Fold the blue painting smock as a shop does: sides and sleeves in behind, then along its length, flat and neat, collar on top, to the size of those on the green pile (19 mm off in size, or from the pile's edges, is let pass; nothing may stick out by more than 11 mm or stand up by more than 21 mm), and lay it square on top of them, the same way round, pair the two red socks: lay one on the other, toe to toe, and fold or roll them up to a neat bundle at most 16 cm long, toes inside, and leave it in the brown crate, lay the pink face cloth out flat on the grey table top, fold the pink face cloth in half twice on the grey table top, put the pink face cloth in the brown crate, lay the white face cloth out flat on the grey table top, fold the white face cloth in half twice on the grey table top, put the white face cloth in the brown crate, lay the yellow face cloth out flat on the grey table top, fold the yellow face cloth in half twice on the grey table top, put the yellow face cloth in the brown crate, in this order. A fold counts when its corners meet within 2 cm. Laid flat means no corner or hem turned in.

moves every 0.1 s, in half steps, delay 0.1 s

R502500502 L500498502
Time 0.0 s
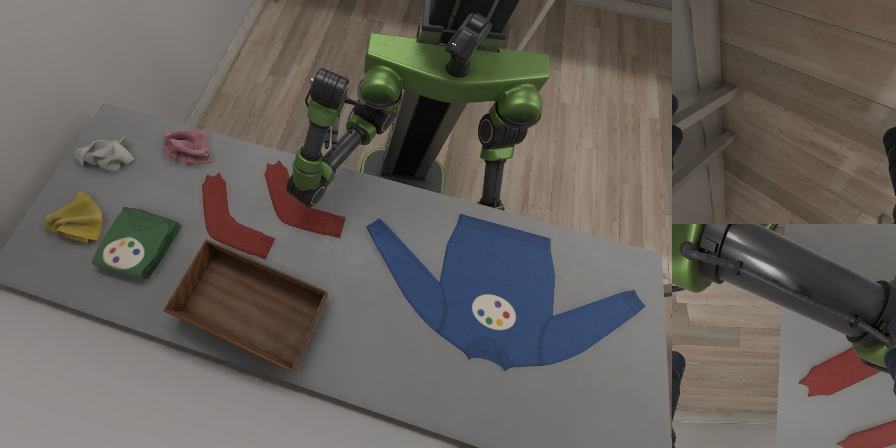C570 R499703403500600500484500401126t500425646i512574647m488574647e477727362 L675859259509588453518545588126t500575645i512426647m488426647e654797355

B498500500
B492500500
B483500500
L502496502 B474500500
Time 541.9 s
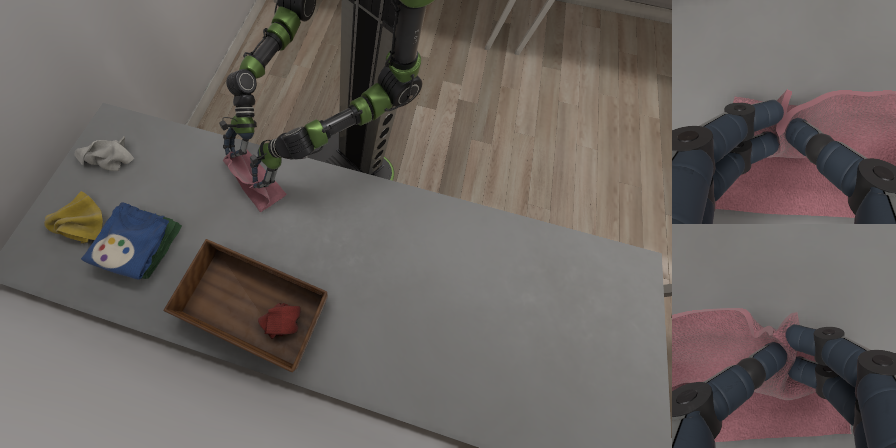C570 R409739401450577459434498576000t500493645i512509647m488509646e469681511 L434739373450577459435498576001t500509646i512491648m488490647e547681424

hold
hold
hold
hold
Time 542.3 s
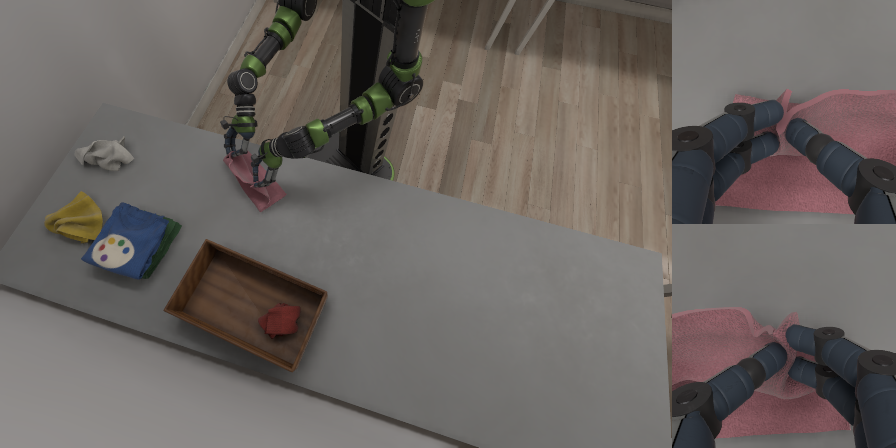C570 R410739401450577459434498576000t500493645i512509647m488509646e469681511 L434739373450577459435498576001t500509646i512491648m488490647e547681424

R504498503498500502500 L504498503498500502500
R505506505493502507500 L503506505492502509500
R509516506485502514500 L505516505485502516500
R511524508480502519500 L507524505482504519500
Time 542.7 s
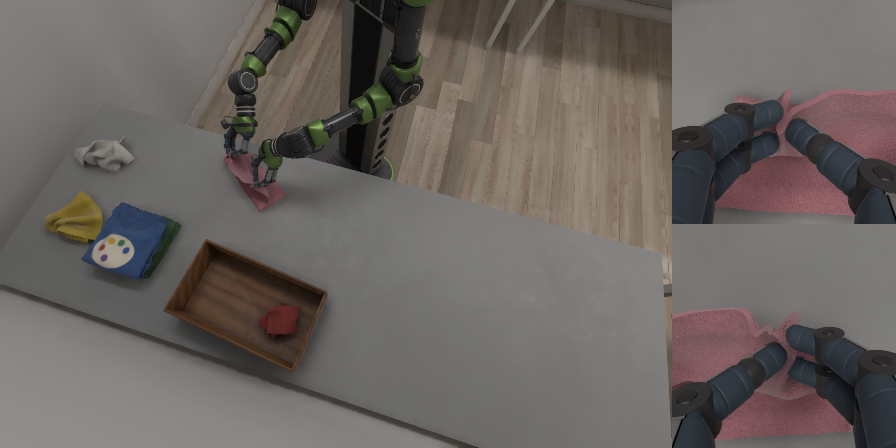C570 R410739401449575458435498576000t500493645i512509647m488509646e469681511 L434739373449575458435498576001t500509646i512491648m488490647e548681424

R511524508480502523500 L507524507480504521500
R510522510480504523500 L507522507478504523500
R511522508478504523500 L507524507478502523500
R509524508480502521500 L509526506480502521500
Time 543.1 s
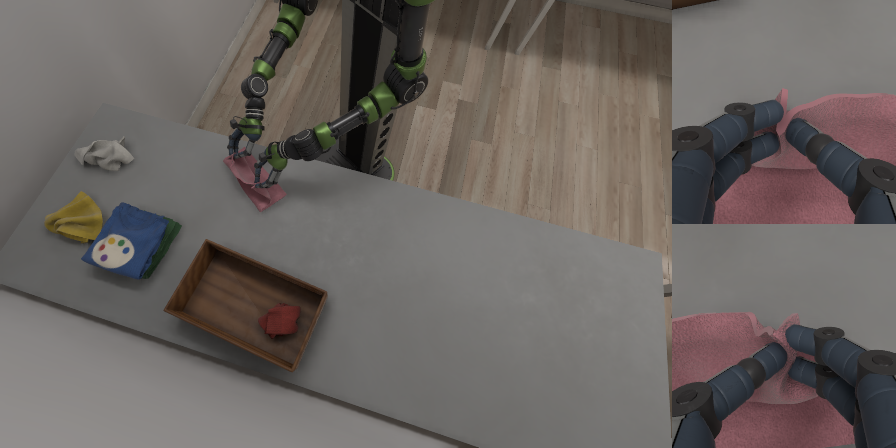C570 R411743402440563451436499577000t500493645i512509647m488509646e470680516 L434743374439563451437499578001t500509646i512491648m488490647e551681426

R509528508482502521500 L507528505482500521500
R507526507484500520500 L508526503484500520500
R507526507487500518500 L508524503485500518500
R505524505487500518500 L505522505485502518500
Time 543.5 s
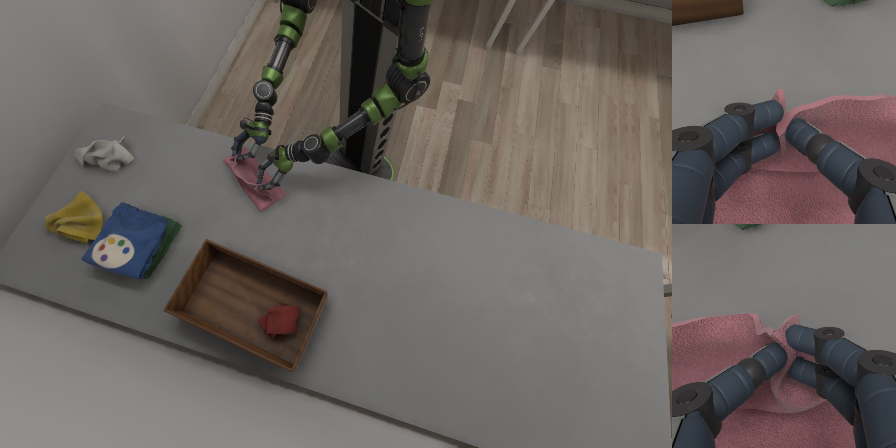C570 R412748403432549445437500578000t500494645i512509647m488509646e470680517 L435748375432549445437500578001t500509646i512491648m488490647e552680426

R505524505485500518500 L505524505485502518500
R503520505487502516500 L506522503487500516500
R499510504492502511500
hold
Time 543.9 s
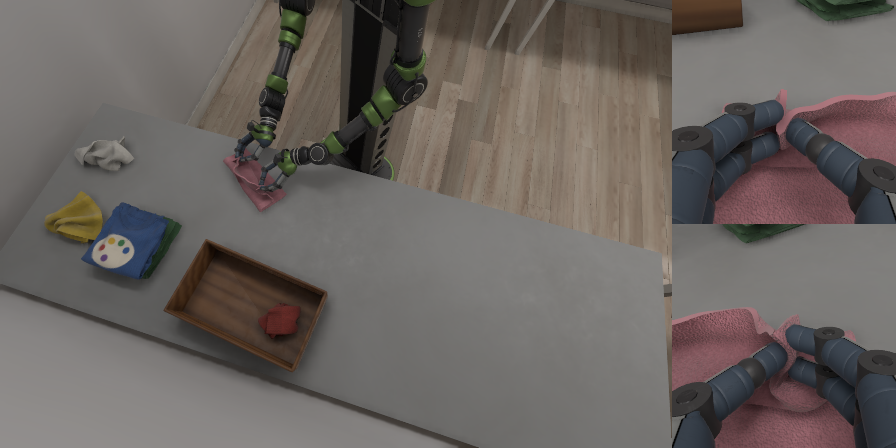C570 R413752404428537441437500578000t500494645i512509647m488509646e468681515 L436752375427537442437500578001t500509646i512491648m488491647e550681424

hold
R502498502
hold
hold
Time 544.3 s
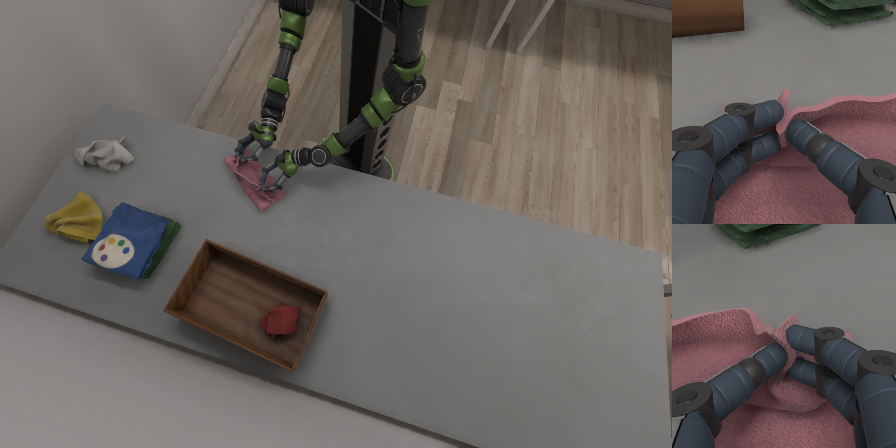C570 R413753404427535441437500578000t500494645i512509647m488509646e468681514 L436753375427534441437500578001t500509646i512491648m488491647e550681424

hold
R497490493503498494500 L494490497503500496500
R490480488508498489500 L487480492508500491500
R482472485511500486500 L482472487513500486500
R480470484511500486500 L480470484513500484500
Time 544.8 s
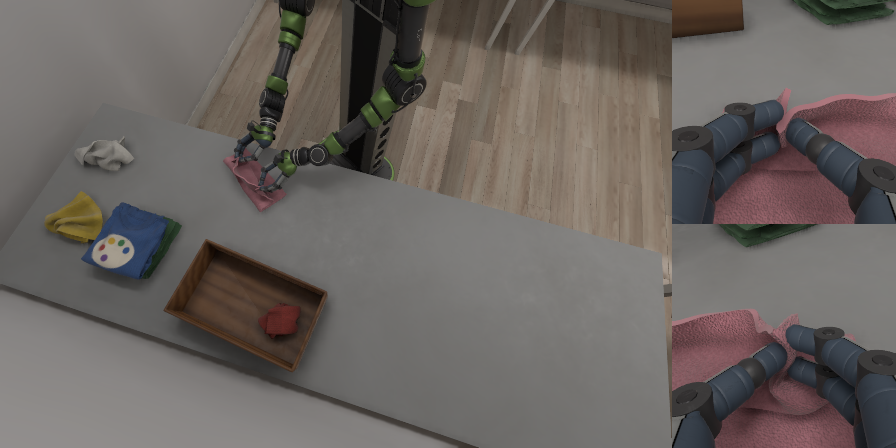C570 R412751403429539442437500577000t500494645i512509647m488509646e469681515 L435751374428538442437500578001t500509646i512491648m488491647e550681424

R478468486513502484500 L481468482513500484500
R478468484513500484500 L479468482513500484500
R472472483515502482500 L477470480513500482500
R467478478515502482500 L470476475513500482500
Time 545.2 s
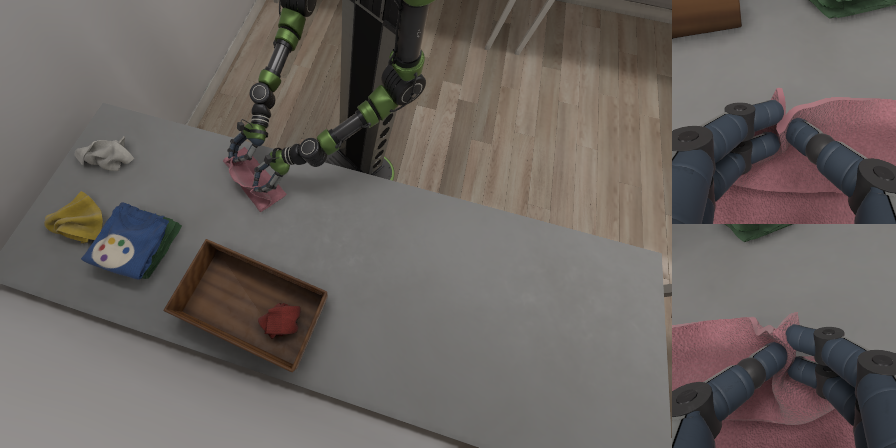C570 R408745399433550445437501577000t500494645i512509647m488509646e469681513 L431746371432550446437500578001t500509646i512491648m488491647e548681424

R462482473515502482500 L464482472516500480500
R458484470516500480500 L461484469516500480500
R459486469516500480500 L461484469516500480500
R459486469516500480500 L461484467516500480500
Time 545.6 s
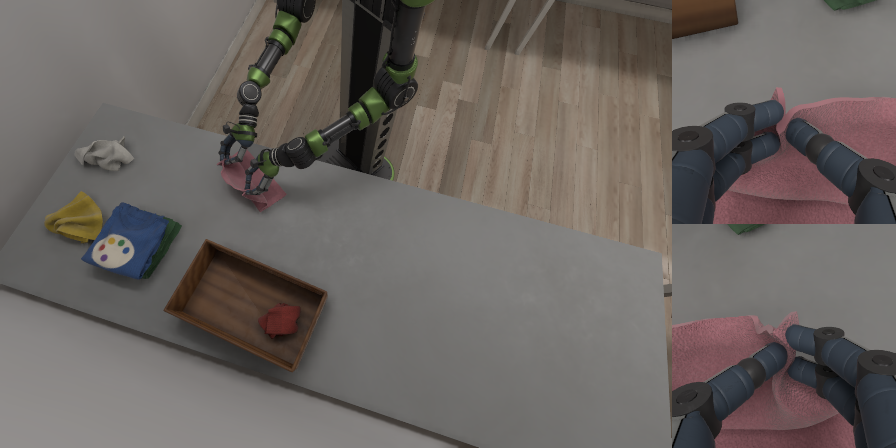C570 R403743395438561450437500578000t500494645i512509647m488509646e467682508 L425743367438561450438500578001t500509646i512491648m488491647e542682421

R460490471515500482500 L463488469516500480500
R462496473515500482500 L463498469513500482500
R464504473515500482500 L464506472513500482500
R462508471513502482500 L462510471513500484500
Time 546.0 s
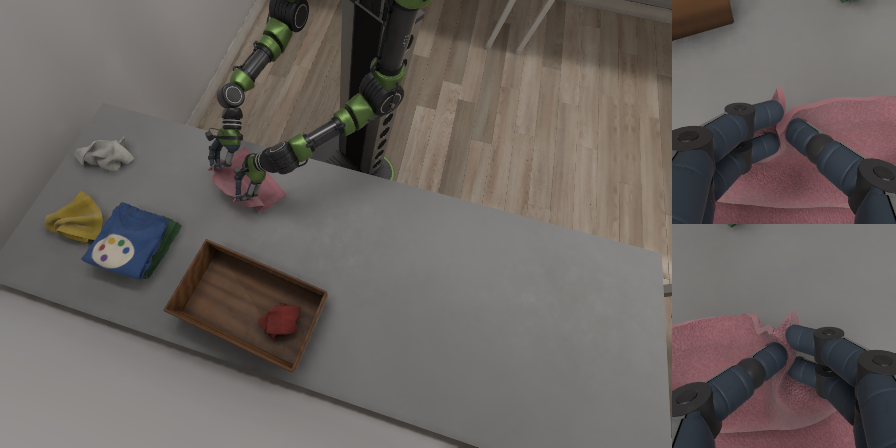C570 R394742389447573457437500578000t500494645i512509647m488509646e459682495 L418742360447573457437500578001t500509646i512491648m488490647e529682413

R462512471513500484500 L462510471513500484500
R463512469513500484500 L463510469513500484500
R465510470513500484500 L462510471513500484500
R464510472513500484500 L464510472513500484500
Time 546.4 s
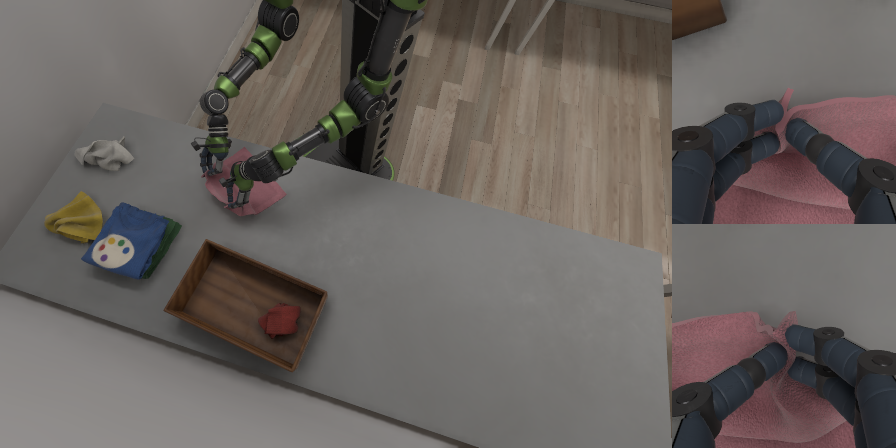C570 R388744384454580462437500578000t500494645i512509647m488509646e453681487 L412744355454580463437500578001t500509646i512491648m488490647e520680407

R472508477511500486500 L472508477511500486500
R484504487 L484502487
hold
hold
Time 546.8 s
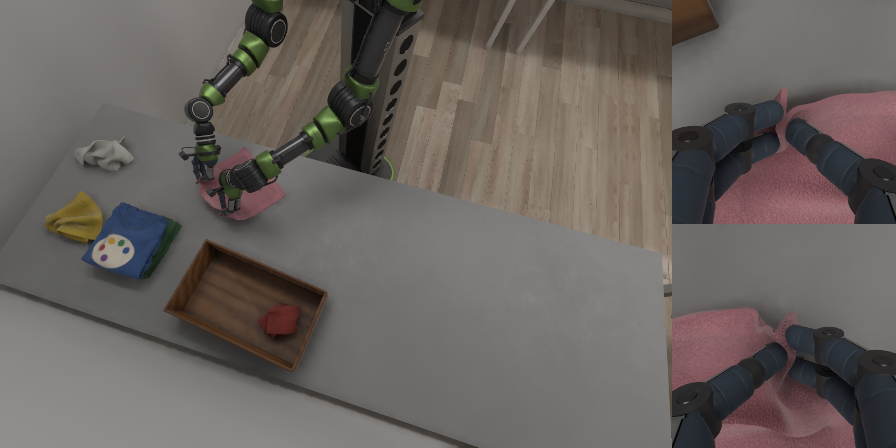C570 R383746380461586468437501578000t500494645i512509647m488509646e446678478 L406746351461586468437500578001t500509646i512491648m488490647e510677401

hold
hold
hold
R505500505494500509500 L505500505492500509500
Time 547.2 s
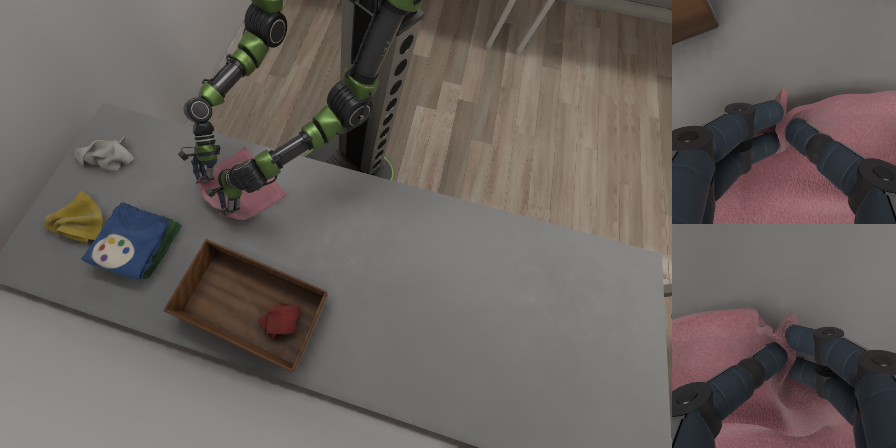C570 R383746380461586468437501578000t500494645i512509647m488509646e446678478 L406746351461587468437500578001t500509646i512491648m488490647e510677401

R514500511487500518500 L514502511486500520500
R522502516481500525500 L521502518481500525500
R523500518477500527500 L523502518479500527500
R521502518477500527500 L521502518477500527500
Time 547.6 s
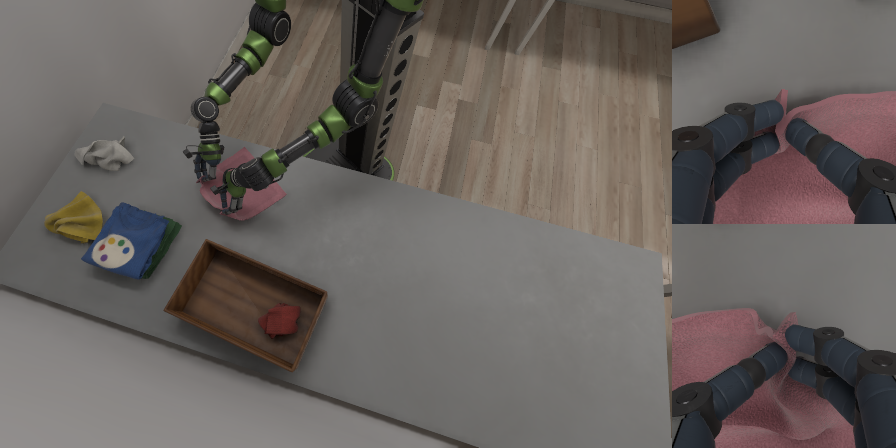C570 R385746381453579462437500578000t500494645i512509647m488509646e452680485 L408746353452579462437500578001t500509646i512491648m488490647e518680406

R520504516479500527500 L520504516479500527500
R521504518481500525500 L521504518479500525500
R525504519482500523500 L525504519482500523500
R527502521482500521500 L529504521482500521500
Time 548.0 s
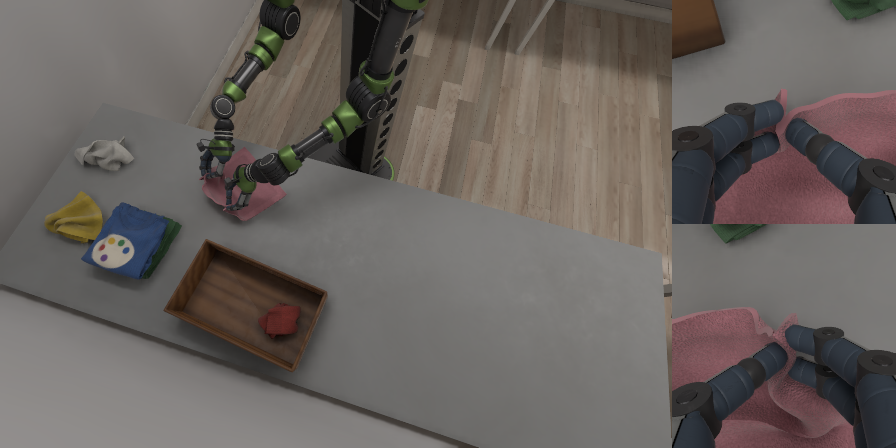C570 R388747384441565452437500578000t500494645i512509647m488509646e457682493 L411747355441565452437500578001t500509646i512491648m488490647e526681411

R528502523482500521500 L529502521484500522500
R528502523482500521500 L528502523484500522500
R528504523484500522500 L528504523484500522500
R528506523486500520500 L530506524485500518500
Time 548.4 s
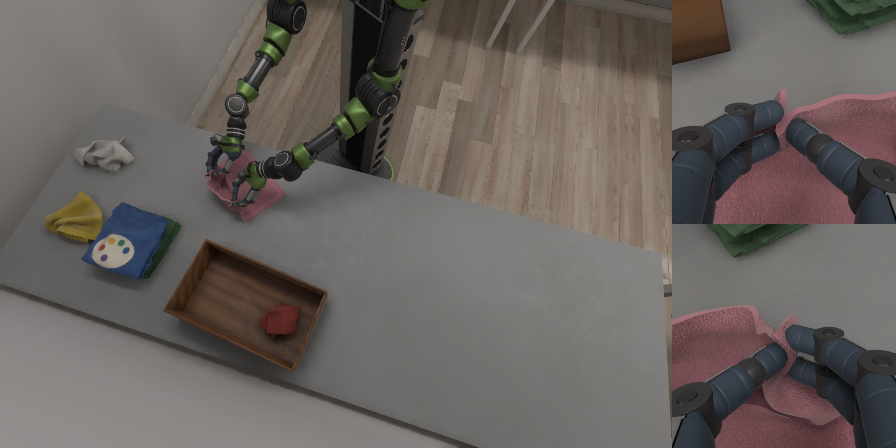C570 R393747387435553447437501578000t500494645i512509647m488509646e461682497 L415747359434553447437500578001t500509646i512491648m488491647e531682415

R528506525487500518500 L528506523485500516500
R530506525487500516500 L530508524487500516500
R530508525487500514500 L530508524487502516500
R530508524487500514500 L532508524487500516500
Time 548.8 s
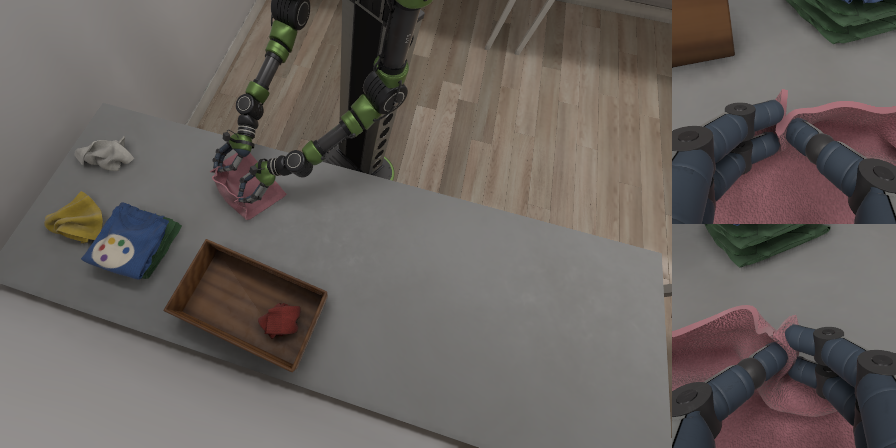C570 R398748392429540442437500578000t500494645i512509647m488509646e464682503 L421748363429540442437500578001t500509646i512491648m488491647e538682418

R530506524489500514500 L530506524487500514500
R528508523490500512500 L528510523490500512500
R527510523492500511500 L527510523492502509500
R525510521494500509500 L525510521495500507500
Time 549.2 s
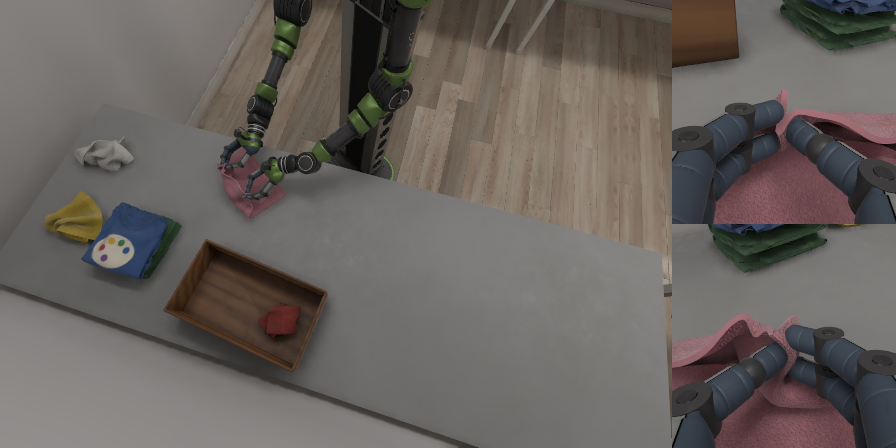C570 R403749395426532440437500578000t500494645i512509647m488509646e465682505 L426749367426531440437500578001t500509646i512491648m488491647e540682420

R523508518495500507500 L523510518495500507500
R516506513 L518506513
hold
hold
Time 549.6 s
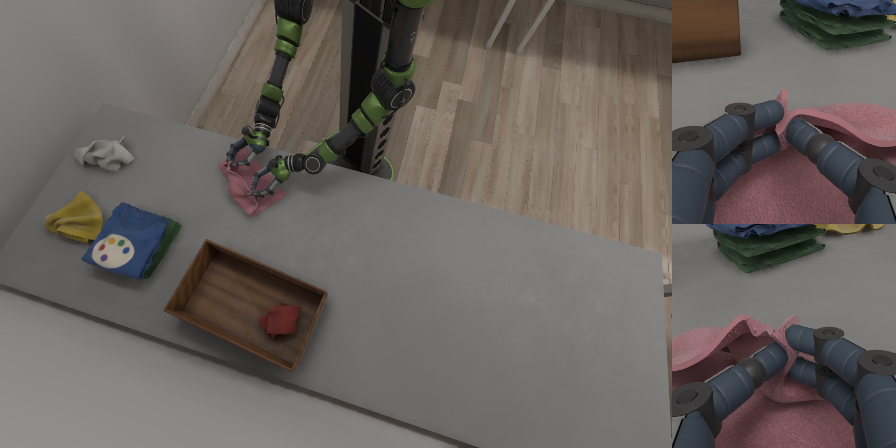C570 R406751398425526439437500578000t500494645i512509647m488509646e465682507 L430751370425526439437500578001t500509646i512491648m488491647e542682421

hold
R502500502 L502500502
R505502507498500502500 L509502508498500502500
R510504510497500504500 L516506513497500504500
R514506513497500506500 L522508516497500504500
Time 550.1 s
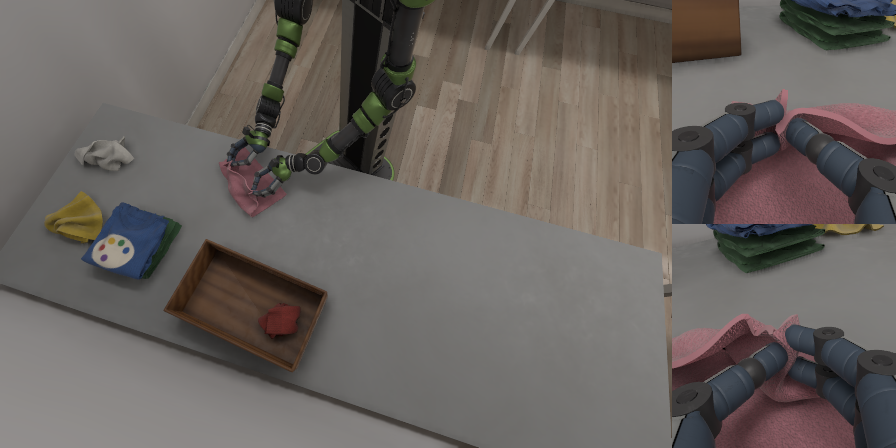C570 R407751399425526439437500578000t500494645i512509647m488509646e465682507 L430751370425525439437500578001t500509646i512491648m488491647e542682421

R514506513497500506500 L523506518497500504500
R514508515497500504500 L525506519497500504500
R512506512497500504500 L525506519497500504500
R512504512 L524506516497500504500
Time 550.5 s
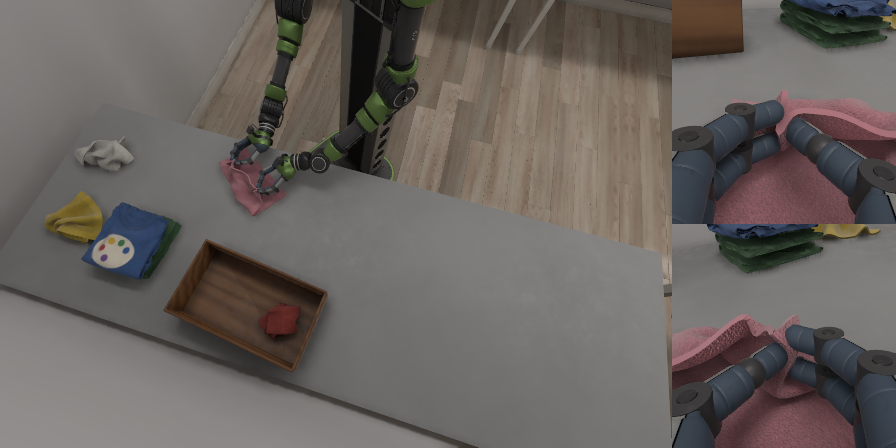C570 R409753401424523439437500578000t500494645i512509647m488509646e465682507 L434753373424523439437500578000t500509646i512492647m488491647e544682422

R512504510498500502500 L522504516
R511502508 L516502513498500502500
hold
R502500502
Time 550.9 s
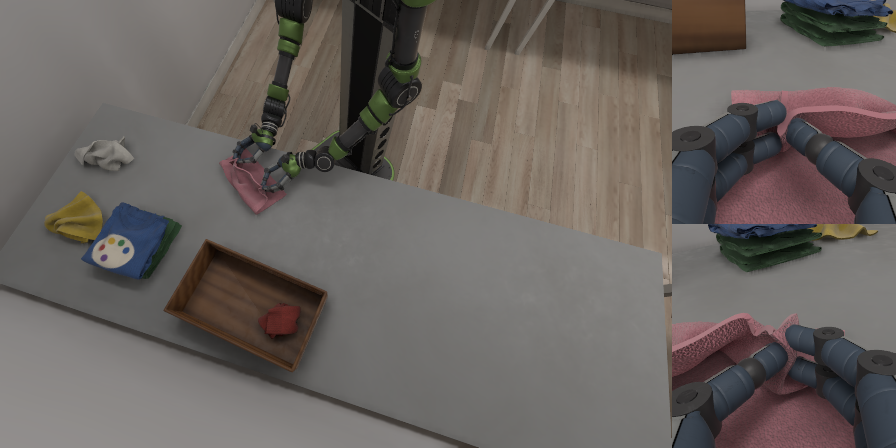C570 R411754403424521439437500578000t500494645i512509647m488509646e466682508 L438754376424521438437500578000t500509646i512493647m488492647e547681423

hold
L500500500
hold
hold
R507500505 L507500505502500498500
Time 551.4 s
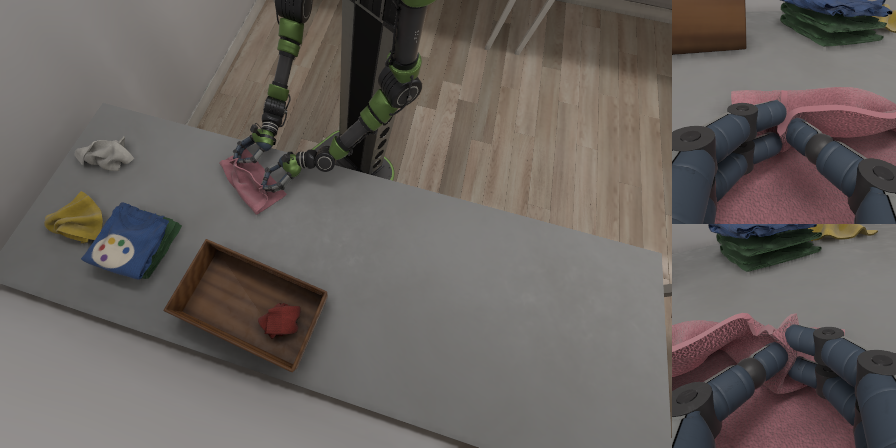C570 R411754403424521439437500578000t500494645i512509647m488509646e466682508 L438754376424520438437500578000t500509646i512493647m488492647e547681422

R510500510502500498500 L513500508
R516502513503500496500 L516502511503500496500
R516502513503500496500 L514502511503500496500
R512502510503500496500 L511500508
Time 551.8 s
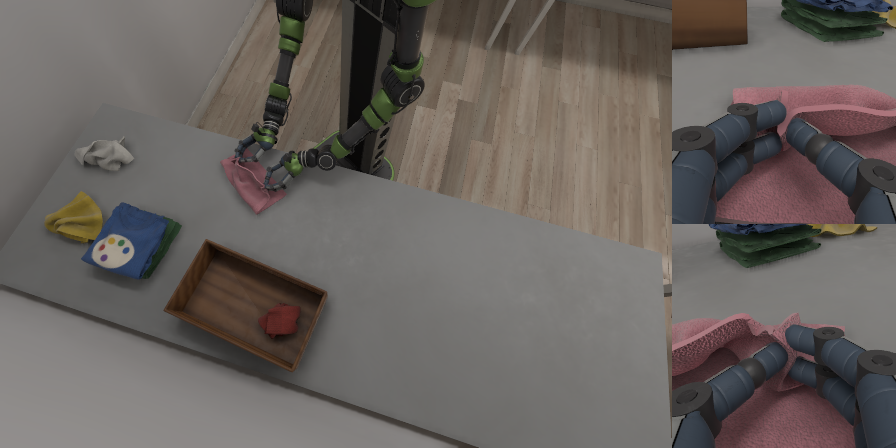C570 R413754404424523439437500578000t500494645i512509647m488509646e466681510 L440754377424523439437500578000t500509646i512493647m488492647e549681423

L507500505
hold
hold
hold
R499498504t500521487i500482491m500483492 L502500498t500477486i500519490m500517491
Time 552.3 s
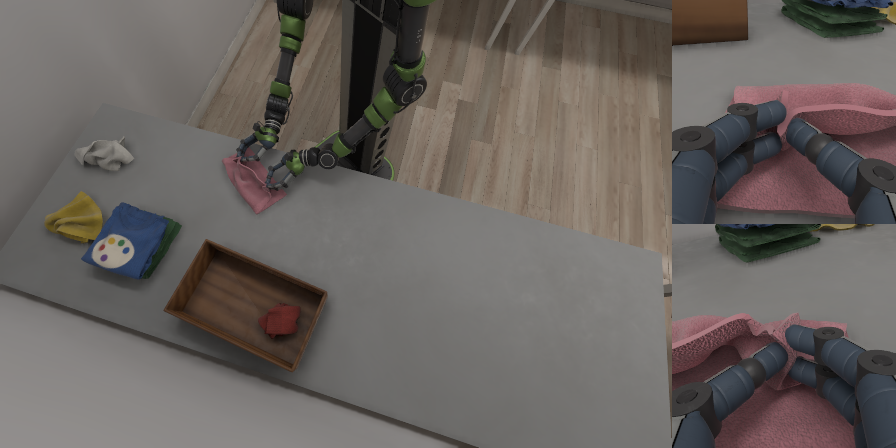C570 R414754405425524439437500578000t500494645i512509647m488509646e466681511 L441754378425524439437500578000t500509646i512493647m488492647e550681424

R497498506t500504496i500497497m500498498 L505500497t500494495i500503496m500502497
R497500508t500481501i500517500m500517501 L505498495t500516499i500482499m500482500
R497500508t500475501i500525500m500522500 L505498495t500525500i500476499m500475500
R497500508t500469501i500527500m500526500 L505498495t500529501i500473500m500474500
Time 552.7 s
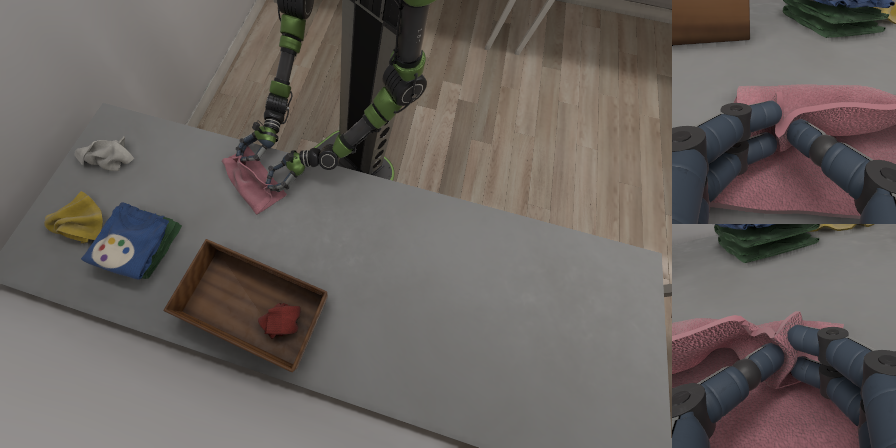C570 R413754406425524439437500578011t500487644i512514646m488515646e467681512 L441754377425524439437500578011t500514644i512486646m488485646e550681424

R495498507t500483500i500515500m500515500 L507500495t500517500i500484500m500485500
R495498507t500493500 L507500495t500506500i500493500m500494500
R497498508 L507500495
R497500508 L505498495
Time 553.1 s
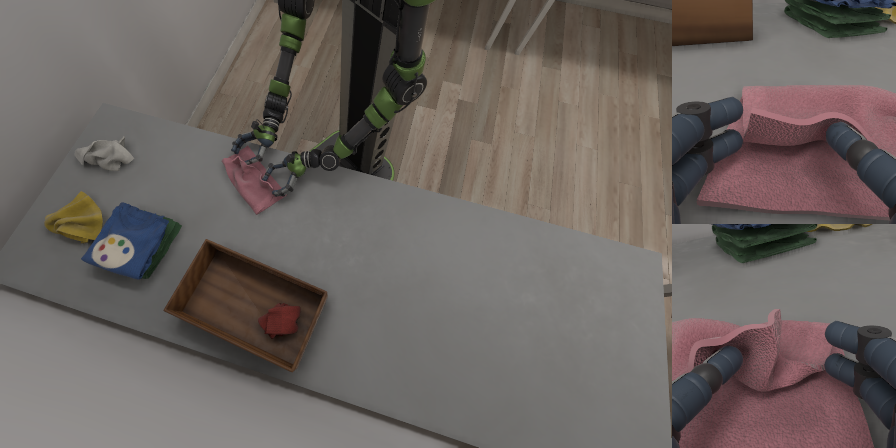C570 R412754407425524439437500578053t500464645i512534646m488534646e467681512 L442754376425524439437500578053t500536645i512466646m488466646e550681425

R497500508 L505498495t500496500i500503500m500503500
R495500507 L505498495t500499500i500500501m500501500
R497498506 L505498495
R497498506 L505498495i500499500m500499500
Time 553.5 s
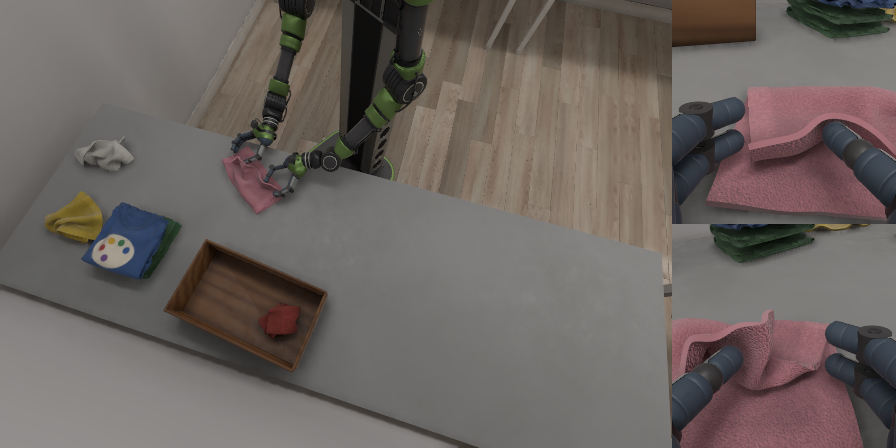C570 R411755408425524439437500578052t500465645i512534646m488534646e468681512 L443754375425524439437500578050t500534645i512467647m488467646e550681425

R497498506 L507500495t500501500
R495498507 L507500495
R495498507 L507500495
R497500508 L505498495
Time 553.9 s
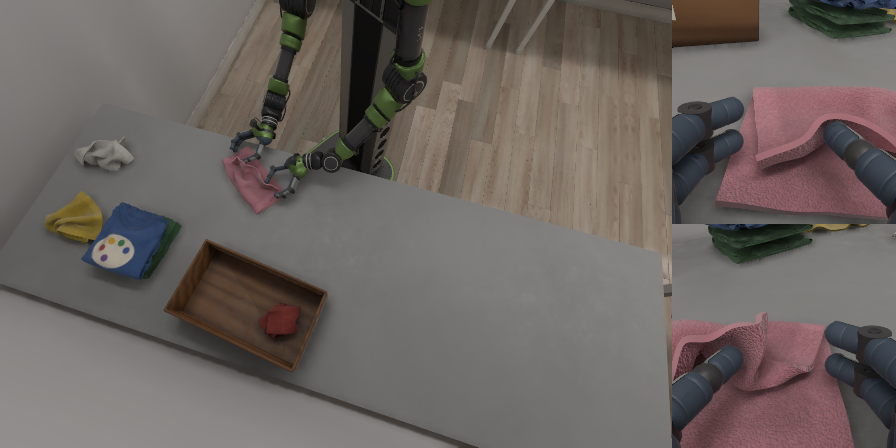C570 R410754409425524439437500578052t500465645i512534646m488534646e468681513 L444754374425524439437500578051t500535645i512466646m488466646e550681426

R497500508 L505498495
R497500508 L505498495
R495500507 L507500495
L505500497
